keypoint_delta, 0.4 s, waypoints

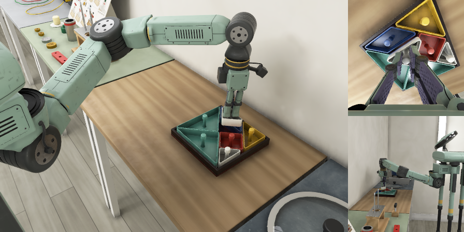R 164 530 703, 0 100 0, 5 0 -100, 13. Base. Camera 635, -1 62 78, 100 1 0

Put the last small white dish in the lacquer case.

R498516502500501485498501512 B500500500
